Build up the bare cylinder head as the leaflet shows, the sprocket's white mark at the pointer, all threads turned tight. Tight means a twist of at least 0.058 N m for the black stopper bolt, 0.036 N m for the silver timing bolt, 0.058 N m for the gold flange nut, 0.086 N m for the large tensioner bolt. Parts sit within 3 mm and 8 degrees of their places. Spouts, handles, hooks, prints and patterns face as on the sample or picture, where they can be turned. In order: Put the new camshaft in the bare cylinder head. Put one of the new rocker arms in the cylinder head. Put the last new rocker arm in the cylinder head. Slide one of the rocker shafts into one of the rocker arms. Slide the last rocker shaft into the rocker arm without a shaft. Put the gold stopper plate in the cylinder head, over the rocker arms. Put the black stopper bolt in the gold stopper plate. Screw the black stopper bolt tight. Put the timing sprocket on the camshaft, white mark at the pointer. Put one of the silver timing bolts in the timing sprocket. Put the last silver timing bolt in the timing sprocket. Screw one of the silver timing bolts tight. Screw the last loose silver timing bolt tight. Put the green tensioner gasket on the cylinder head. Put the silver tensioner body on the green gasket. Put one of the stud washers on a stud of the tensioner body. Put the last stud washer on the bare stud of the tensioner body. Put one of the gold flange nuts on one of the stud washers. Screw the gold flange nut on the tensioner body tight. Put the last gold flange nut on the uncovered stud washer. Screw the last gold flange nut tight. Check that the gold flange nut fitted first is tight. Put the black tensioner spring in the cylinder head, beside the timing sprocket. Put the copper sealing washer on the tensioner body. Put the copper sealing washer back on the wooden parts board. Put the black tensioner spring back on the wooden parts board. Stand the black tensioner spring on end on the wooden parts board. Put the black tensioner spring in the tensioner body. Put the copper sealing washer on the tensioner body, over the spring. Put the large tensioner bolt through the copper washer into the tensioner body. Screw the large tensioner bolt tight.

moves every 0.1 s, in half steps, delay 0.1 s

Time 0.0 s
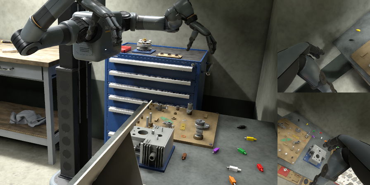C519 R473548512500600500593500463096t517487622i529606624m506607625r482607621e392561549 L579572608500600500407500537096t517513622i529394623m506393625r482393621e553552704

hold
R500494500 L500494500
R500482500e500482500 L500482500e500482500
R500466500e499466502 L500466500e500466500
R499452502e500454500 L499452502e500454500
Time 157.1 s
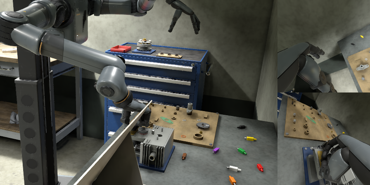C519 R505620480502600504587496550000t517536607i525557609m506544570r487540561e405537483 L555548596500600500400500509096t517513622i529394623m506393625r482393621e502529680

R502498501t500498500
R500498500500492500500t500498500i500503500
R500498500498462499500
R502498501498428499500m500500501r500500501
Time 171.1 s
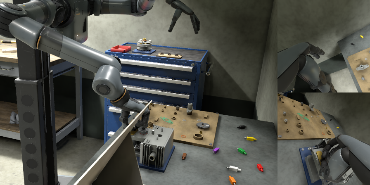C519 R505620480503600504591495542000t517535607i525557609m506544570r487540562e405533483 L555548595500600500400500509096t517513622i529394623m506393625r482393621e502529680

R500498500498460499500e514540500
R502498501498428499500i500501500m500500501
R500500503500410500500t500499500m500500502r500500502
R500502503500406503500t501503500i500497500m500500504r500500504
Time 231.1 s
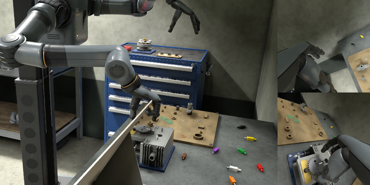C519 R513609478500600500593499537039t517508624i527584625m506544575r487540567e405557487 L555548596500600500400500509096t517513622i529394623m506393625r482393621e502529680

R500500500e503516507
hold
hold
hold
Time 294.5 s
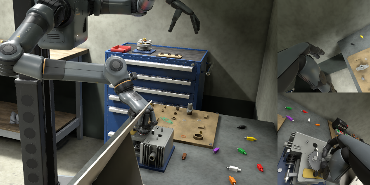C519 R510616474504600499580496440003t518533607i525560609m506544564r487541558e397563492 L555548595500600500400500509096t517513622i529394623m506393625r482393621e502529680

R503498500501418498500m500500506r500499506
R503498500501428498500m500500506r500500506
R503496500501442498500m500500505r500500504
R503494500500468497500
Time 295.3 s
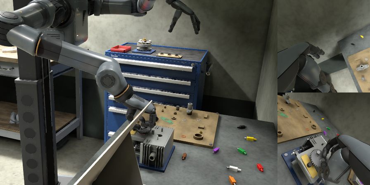C519 R511616474505600503599495514003t517533607i525560609m506544575r487540566e402540484 L555548595500600500400500509096t517513622i529394623m506393625r482393621e502529680

R501502498499466502500t500505500
R503502500499442502500i499495500
R502504501500444500500t500499500i500499500
R500504503501468498500t501501499i500497498r500500499
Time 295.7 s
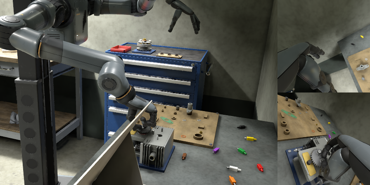C519 R511616474503600503593496535000t517536608i525558609m506544575r487540567e405544484 L555548596500600500400500509096t517513622i529394623m506393625r482393621e502529680

R499504502500492500500t502505497i500495496m500500497r500500497
Rt502506497i500494497
R497500500500514500500t501507497i499494497m500500497r500500497
R498500499500540500500m500500497r500500497
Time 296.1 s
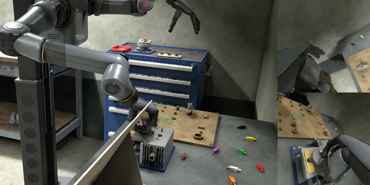C519 R511617475503600504588495547000t517536607i525557609m506544572r487540564e407548484 L555548595500600500400500509096t517513622i529394623m506393625r482393621e502529680

R497502498499560502500m500500497r500500497
R496502499500564500500m500500497r500500497e471464499
R496502502501564498500e465506507
R498502503501564498500i499493496m500500497r500501497
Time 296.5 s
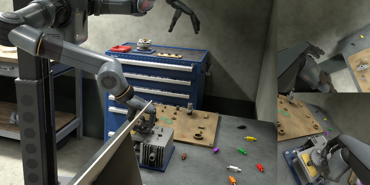C519 R511617474504600502599496513000t517536607i525557609m506544569r487540561e402540484 L555548596500600500400500509096t517513622i529394623m506393625r482393621e502529680

R498502503500566500500
R499502502500580500500
R499502502498596499500m500500497r500501499
R499502502498606499500
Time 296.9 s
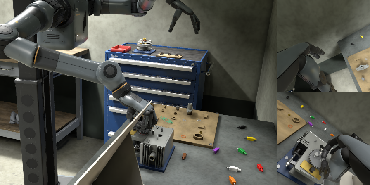C519 R510617474504600500593496463000t517536607i525557609m506544566r487541558e396553488 L555548595500600500400500509096t517513622i529394623m506393625r482393621e502529680

R500502500498608499500
R500502500500608500500
R500500500500602500500t501505498i499495497m500501500r500501499
R500500500499568502500t501502499i500498499
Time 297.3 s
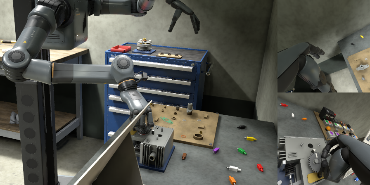C519 R509617474504600497540496408000t517536607i525557609m506544563r487542557e406573496 L555548596500600500400500509096t517513622i529394623m506393625r482393621e502529680

R501498498t501500500i500501500m500500501r500499500
Rt501499500i500502500m500499500r500499501
R500496497498494499500t501499500i500503500e495490494
R501498498500460500500t500499499i500503500e459470481
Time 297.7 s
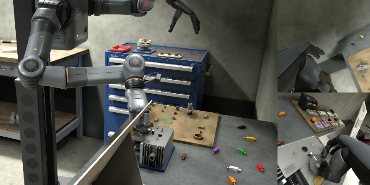C519 R509616475502600496511495401000t516534607i525557609m506544564r487542557e414578499 L555548596500600500400500509096t517513622i529394623m506393625r482393621e502529680

R501500498500420500500
R501500498500398500500t500499500
R500498500500392500500e429422469
R502498501501390498500
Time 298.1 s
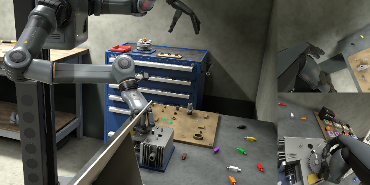C519 R510616474504600497556495417002t516533607i525560609m506544563r487542557e403569494 L555548596500600500400500509096t517513622i529394623m506393625r482393621e502529680

R503498502501392498500m500500504r500499503
R504498501501410498500t501500500m500500506r500499505
R504498498501428498500m500501507r500499505
R502498497501438498500m500500506r500499506
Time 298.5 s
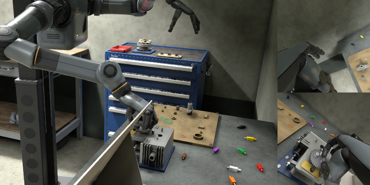C519 R510617474504600501597496477003t517533607i525560609m506544567r487541560e397549486 L555548595500600500400500509096t517513622i529394623m506393625r482393621e502529680

R501496498501452498500m500500505
R503494500501476498500r500500503
Rm500500502
R499500502
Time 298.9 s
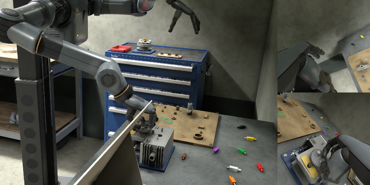C519 R511616474505600503599495511003t517533607i525560609m506544574r487540566e403537483 L555548595500600500400500509096t517513622i529394623m506393625r482393621e502529680

R499500502500500500500
R499502502500510500500e494502501
R500502500500534500500e477530508
R500504500500552500500
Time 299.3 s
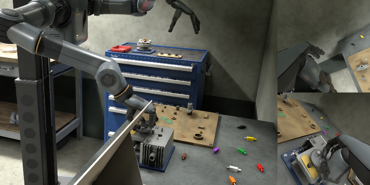C519 R511616474505600503599495509003t517533607i525560609m506544575r487540566e402538483 L555548595500600500400500509096t517513622i529394623m506393625r482393621e502529680

R500502500498544499500t500505500i500495500
R500500500498522499500
Ri500495500
R500500500t501503499i500496498
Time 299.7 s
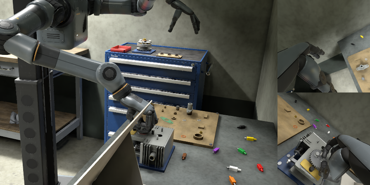C519 R510617474505600501598495481000t517535607i525557609m506544575r487540566e398547486 L555548595500600500400500509096t517513622i529394623m506393625r482393621e502529680

Rt502511494i499489493m500500497r500500498
Rt504519489i499483487r500500497
Rt504521487i499481485m500500497r500500497
R500502500500502500500t504522487i498480485m500500497r500500497
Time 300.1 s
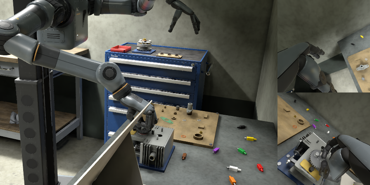C519 R510617474505600501598495481000t517536607i525556609m506544572r487540565e397547486 L555548595500600500400500509096t517513622i529394623m506393625r482393621e502529680

Rm500500497r500500497
R500502500500502500500m500500497r500500497
R500502500500522500500m500500497r500500497
R501502498500552500500
